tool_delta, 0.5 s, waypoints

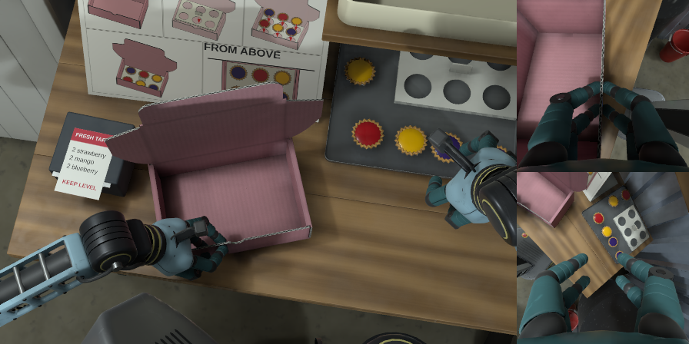R 242 913 311, -3 90 43, 68 -30 67, 39, tips 19 -28 131, 19 27 131, -19 27 131, -19 -27 131. L -97 1201 285, 59 79 13, 22 0 -98, 0, tips 19 5 131, 19 -8 130, -19 -8 131, -19 4 129. Base. Camera 1255, -2 94 33, 100 2 0

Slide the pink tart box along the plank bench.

R566484553504504439501t500500500i500501500m500501500r500499500 L500498501508500490500t500480488i500528481m500530481r500475483 B500500500
